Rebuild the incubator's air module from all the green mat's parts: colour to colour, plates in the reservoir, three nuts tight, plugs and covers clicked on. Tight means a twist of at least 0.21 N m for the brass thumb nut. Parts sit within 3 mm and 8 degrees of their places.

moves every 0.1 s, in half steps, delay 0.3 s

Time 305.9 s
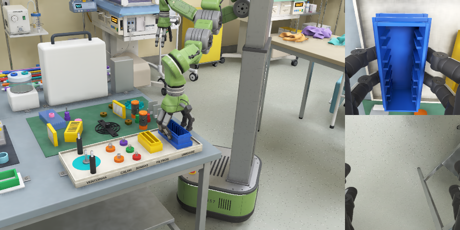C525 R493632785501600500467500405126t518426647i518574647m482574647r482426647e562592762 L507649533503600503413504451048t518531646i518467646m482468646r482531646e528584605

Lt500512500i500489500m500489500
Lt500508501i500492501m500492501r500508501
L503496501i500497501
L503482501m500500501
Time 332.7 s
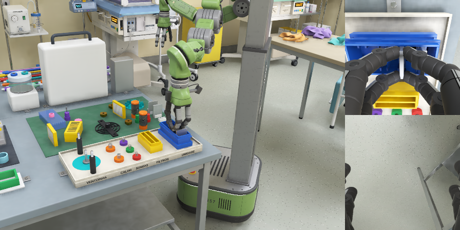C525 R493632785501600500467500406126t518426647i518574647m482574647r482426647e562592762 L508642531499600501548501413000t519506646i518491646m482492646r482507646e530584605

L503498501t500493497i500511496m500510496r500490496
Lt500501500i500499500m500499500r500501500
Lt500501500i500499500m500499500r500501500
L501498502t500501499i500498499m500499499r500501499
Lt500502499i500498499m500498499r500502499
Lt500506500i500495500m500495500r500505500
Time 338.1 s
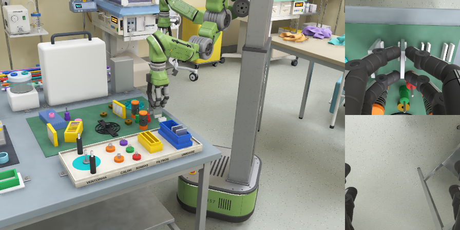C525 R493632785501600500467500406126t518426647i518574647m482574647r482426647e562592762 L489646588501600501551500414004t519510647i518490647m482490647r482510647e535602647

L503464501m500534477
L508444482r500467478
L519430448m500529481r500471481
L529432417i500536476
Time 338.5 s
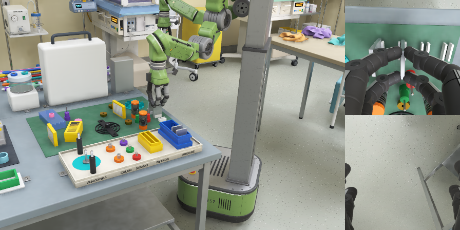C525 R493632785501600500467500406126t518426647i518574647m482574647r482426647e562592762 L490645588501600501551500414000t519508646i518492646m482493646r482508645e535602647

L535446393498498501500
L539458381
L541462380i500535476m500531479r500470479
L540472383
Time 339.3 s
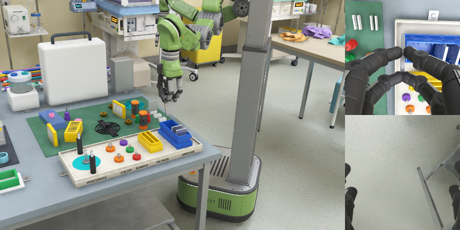C525 R493632785501600500467500406126t518426647i518574647m482574647r482426647e562592762 L502625548500600501551501414000t519508646i518492646m482495645r482506644e529584619

hold
L501502502498500501500
hold
hold
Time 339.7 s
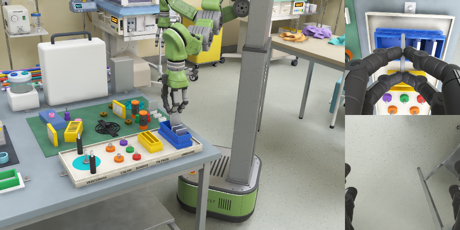C525 R493632785501600500467500406126t518426647i518574647m482574647r482426647e562592762 L505630537500600500552500415000t519508646i518492646m482495645r482506644e529583609

hold
L503496503493502511500
L504494505488504519500
L506494504488504519500
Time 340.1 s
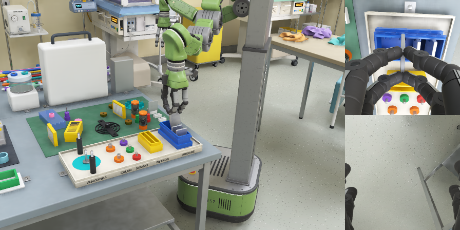C525 R493632785501600500467500406126t518426647i518574647m482574647r482426647e562592762 L505630538500600500552500415000t519508646i518492646m482495645r482506644e529583609

L506494504489504517500
L503500503493502511500
L503504501
L502508499
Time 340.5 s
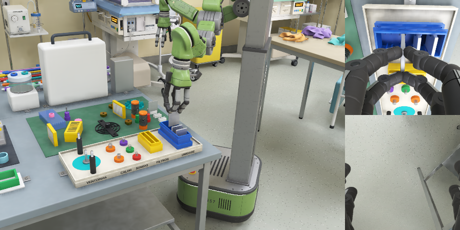C525 R493632785501600500467500405126t518426647i518574647m482574647r482426647e562592762 L505629538487599492550500413000t519508646i518492646m482495645r482506644e533588613

L500508500
L501508502
L503508503
hold
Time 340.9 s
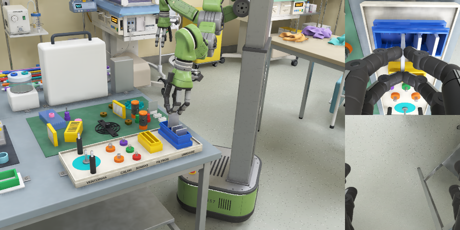C525 R493632785501600500467500406126t518426647i518574647m482574647r482426647e562592762 L505630538484598491549500413000t519508646i518492646m482495645r482506644e534590615

hold
hold
L501506502
L501514502503500501500
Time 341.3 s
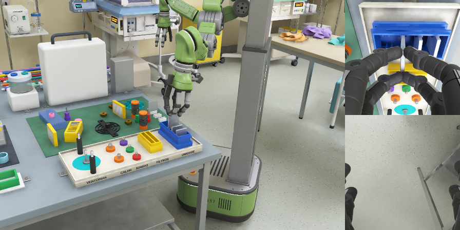C525 R493632785501600500467500406126t518426647i518574647m482574647r482426647e562592762 L505632538484598491549500413000t519508646i518492646m482495645r482506644e534591615

L501520502
L503522501
L503522501
L503518501
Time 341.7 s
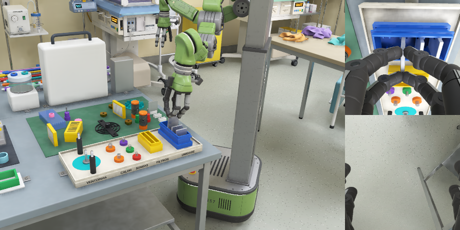C525 R493632785501600500467500406126t518426647i518574647m482574647r482426647e562592762 L505634538484598492549501413000t519508646i518492646m482495645r482506644e534592615

L503514501
L503510501
L501504502
hold
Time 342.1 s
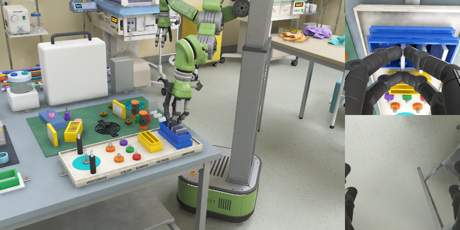C525 R493632785501600500467500406126t518426647i518574647m482574647r482426647e562592762 L505639538484598492549501413000t519508646i518492646m482495645r482506644e535594616

L503500501
L503500501
Lt499481489i501527484m500524485r500476486
L501498502t500493497i500510496m500509496r500491496
Lt500501500i500499500m500499500r500501500
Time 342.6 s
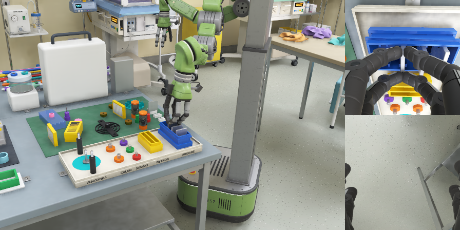C525 R493632785501600500467500406126t518426647i518574647m482574647r482426647e562592762 L505640538484598492549501413000t519508646i518492646m482495645r482506644e535594616

Lt500501500i500499500
L502498499t500502500i500499500m500497500r500503500
Lt500502500i500499500m500497500r500503500
Lt500505499i500495499m500495500r500505500
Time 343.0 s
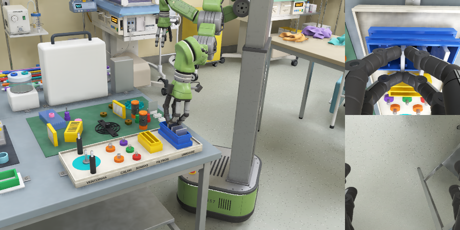C525 R493632785501600500467500406126t518426647i518574647m482574647r482426647e562592762 L505640538484598492549501413003t519509646i518491647m482495645r482506644e535594616

L501496502t500504500i500494500m500494501r500505501
L501492504i500495500m500494502r500505502
L502476506r500504502
L499462513m500497501
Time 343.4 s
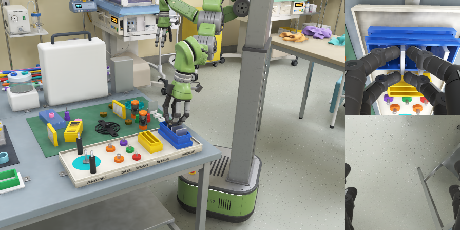C525 R493632785501600500467500406126t518426647i518574647m482574647r482426647e562592762 L505640538484598492549501413009t519513646i518488646m482491645r482510645e535594616

L483464553
L465478596501498497500r500501500
L457494619504498492500
L453506626507500489500
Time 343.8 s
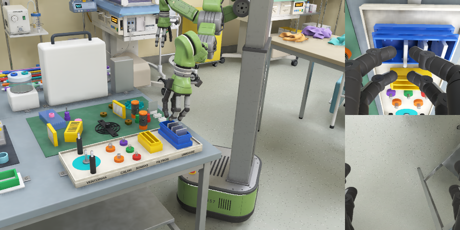C525 R493632785501600500467500406126t518426647i518574647m482574647r482426647e562592762 L504635540484598492550501413015t519515646i518484646m482486646r482514647e534593616

L453516626508500488500
L454520624510500486500
L455524621510500486500
L459526613508500488500
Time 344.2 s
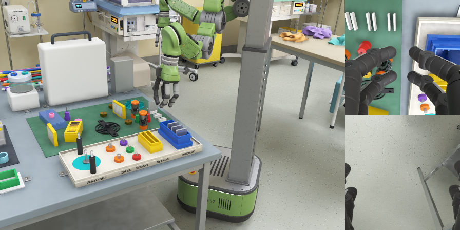C525 R493632785501600500467500406126t518426647i518574647m482574647r482426647e562592762 L495634566490599493550499414015t519515647i518484646m482485647r482515646e533598633

L469524588506500493500
L481518558505500496500
L491510529
hold
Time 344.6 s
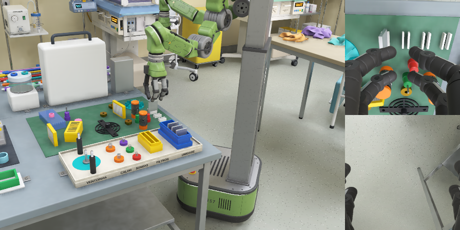C525 R493632785501600500467500405126t518426647i518574647m482574647r482426647e562592762 L486639591499600498550499414015t519515647i518484646m482485647r482515646e534600647

L503500501501500502500
hold
hold
hold
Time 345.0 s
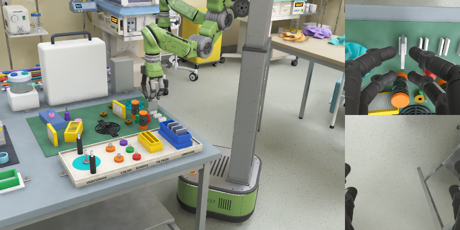C525 R493632785501600500467500405126t518426647i518574647m482574647r482426647e562592762 L484641597501600500551499414015t519515647i518484646m482485647r482515646e534602650

hold
hold
hold
L503512501
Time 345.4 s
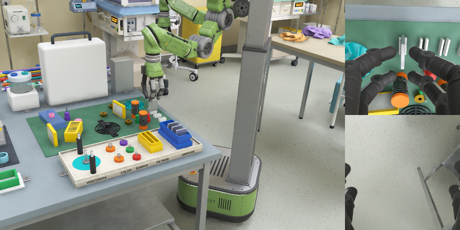C525 R493632785501600500467500406126t518426647i518574647m482574647r482426647e562592762 L484641597500600500551500414015t519515647i518484646m482485647r482515646e534602650

L504524500
L503524501
L503520501
L503512501
hold
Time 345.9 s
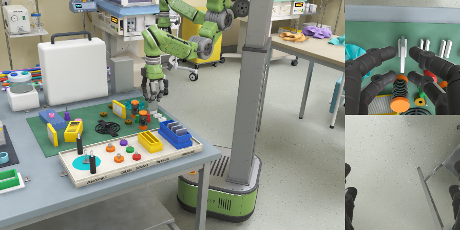C525 R493632785501600500467500406126t518426647i518574647m482574647r482426647e562592762 L484644597500600500551500414015t519515647i518484646m482485647r482515646e535603650

hold
L503496501t500497500i500503500m500503500r500497500
L503496501t500495500i500505500m500505500r500495500
hold
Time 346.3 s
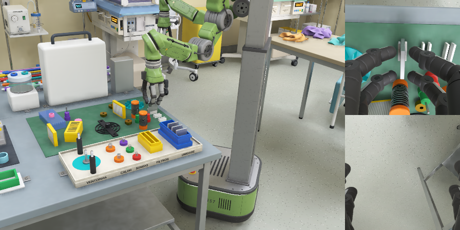C525 R493632785501600500467500406126t518426647i518574647m482574647r482426647e562592762 L484647597500600500551500414015t519515647i518484646m482485647r482515646e535605651

Lt500495500i500505500m500505500r500495500
Lt500495500i500505500m500505500r500495500
Lt500495500i500505500m500505500r500495500
Lt500497498i500506497m500506497r500494497
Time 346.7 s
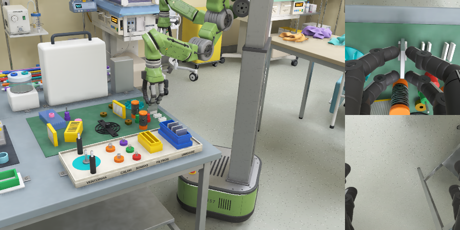C525 R493632785501600500467500406126t518426647i518574647m482574647r482426647e562592762 L484647597500600500551500414006t519511647i518488647m482489647r482511647e535605651

L503496501t500490495i500516492m500516492r500485492
L502478499t500484491i500524486m500524486r500476486
L504454492t500483491i500525486m500525486r500475486
L513440461
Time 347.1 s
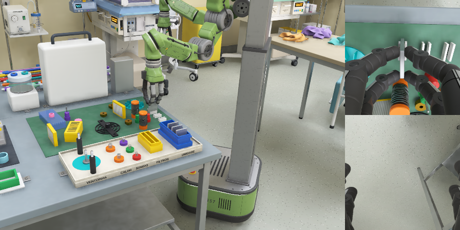C525 R493632785501600500467500406126t518426647i518574647m482574647r482426647e562592762 L484647597500600500551500414002t519509647i518490647m482491647r482509647e535605651

L528436426i500524487
L536446397
L541458380
L541466376500500500500
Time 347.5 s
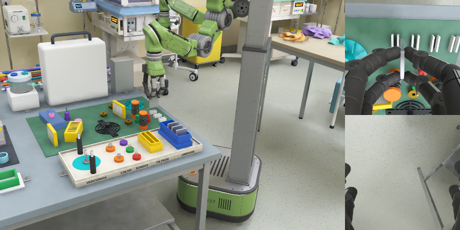C525 R493632785501600500467500405126t518426647i518574647m482574647r482426647e562592762 L486637591500600500551500414000t519507646i518491646m482492646r482508646e534600648

L541468376
L543476380
L540488389
L529510423
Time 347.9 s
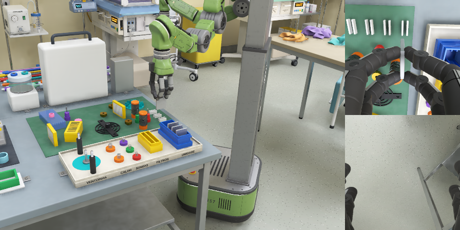C525 R493632785501600500467500406126t518426647i518574647m482574647r482426647e562592762 L494628565500600501551501414000t519507646i518491646m482492646r482508646e529590631

L515526460
L505522485
hold
hold
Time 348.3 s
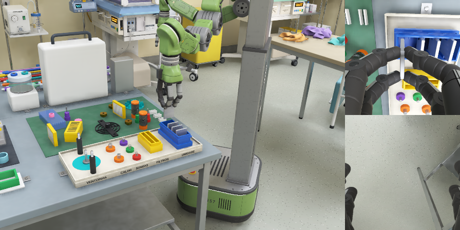C525 R493632785501600500467500406126t518426647i518574647m482574647r482426647e562592762 L501628545500600502551501414000t519507646i518491646m482492646r482508646e528584614

hold
L503502501500502500500
L503508503500506500500
L501512504
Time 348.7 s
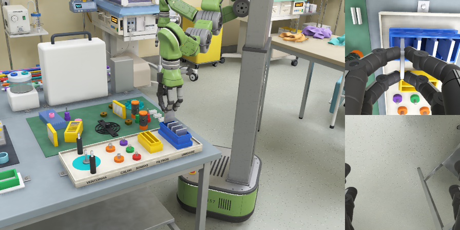C525 R493632785501600500467500406126t518426647i518574647m482574647r482426647e562592762 L501630543500600500551500414000t519507646i518491646m482492646r482508646e528586613

L501514502
L503518501
L503524501
L503528501
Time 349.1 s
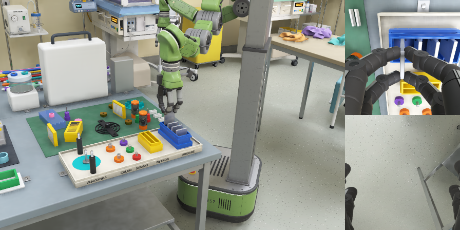C525 R493632785501600500467500405126t518426647i518574647m482574647r482426647e562592762 L501632544500600500548500412000t519507646i518491646m482492646r482508646e528587614

L503526501
L503520501
L503516501
L501512502
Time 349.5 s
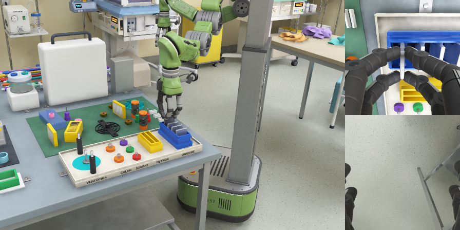C525 R493632785501600500467500406126t518426647i518574647m482574647r482426647e562592762 L501638544500600500548500412000t519507646i518491646m482492646r482508646e528589614

L503508501
hold
hold
hold
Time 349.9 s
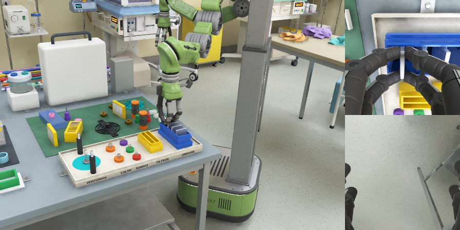C525 R493632785501600500467500406126t518426647i518574647m482574647r482426647e562592762 L501642544500600500548500412000t519507646i518491646m482492646r482508646e528591614

Lt500492496i500513494m500513494r500487494
L501500502t500501500i500501500m500501500r500499500
Li500499500m500499500r500501500
Lt500501500i500498500m500498500r500501500
L503500501t500501500i500498500m500498500r500502500
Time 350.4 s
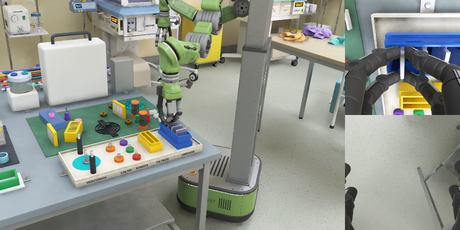C525 R493632785501600500467500406126t518426647i518574647m482574647r482426647e562592762 L501642544500600500548500412001t519508646i518491646m482492646r482508646e528591614

Lt500502500i500498500m500498500r500502500
L503498501t500510500i500491500m500491500r500510500
L503494501t500517500i500483500m500483500r500517500
L503476501t500514500i500487500m500486500r500519500
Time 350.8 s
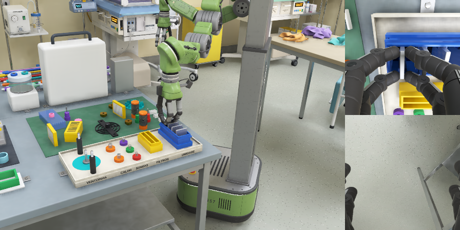C525 R493632785501600500467500406126t518426647i518574647m482574647r482426647e562592762 L501642544500600500548500412005t519510646i518489646m482489646r482510646e528591614

L500460506500504500500i500493500m500492500r500518500
L482452537500518500500i500499500m500499500r500508500
L459456575500534500500t499500500r500499500
L446474601501548502500t500499500r500495501
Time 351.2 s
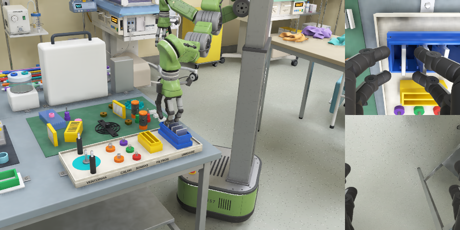C525 R493632785501600500467500406126t518426647i518574647m482574647r482426647e562592762 L501639544500600500548500412033t519524646i518475646m482476646r482525646e528591614

L437492613501554502500r500495501
L434502616501554502500
L434506616501556504500r500498500
L436508615501556504500
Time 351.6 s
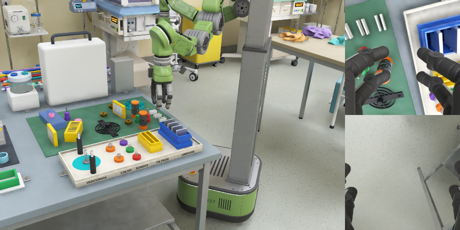C525 R493632785501600500467500406126t518426647i518574647m482574647r482426647e562592762 L492632561499600500522500402034t518525646i518475646m482476646r482527646e527590624

L438510615501556504500
L438522615503554503500
L439534612503552503500
L443546604503550503500
